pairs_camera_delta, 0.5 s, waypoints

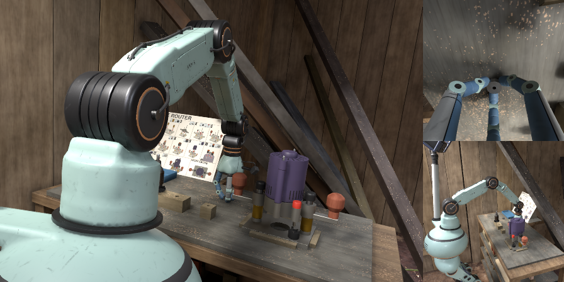R 56 192 1133, -8 98 19, -90 1 -45, 21, tips 0 -17 147, 17 9 146, -17 10 147. Base. Camera 422, 9 -98 -18

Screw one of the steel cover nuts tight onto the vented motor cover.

position x=+0 y=-1 z=+0 grip=-15 thumb thumb_x=+0 thumb_y=+11 thumb_z=-5 index index_x=-13 index_y=-6 index_z=-6 middle middle_x=+13 middle_y=-8 middle_z=-7
